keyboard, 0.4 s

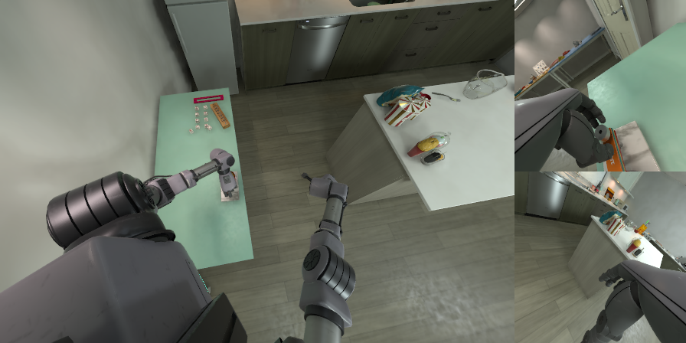R 316 823 282, 0 100 0, 81 0 59, 96, tips 15 -12 123, 26 105 124, 5 106 125, -16 106 122, -40 102 103. L -168 923 294, -1 100 0, -30 -1 95, 36, tips 15 -21 124, 23 -72 125, 5 -72 125, -11 -40 62, -27 -39 55. Base. Camera 1030, 0 92 40, 100 0 0

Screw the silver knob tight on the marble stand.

L> d1 q45 ring 0 0 2 little 0 1 3
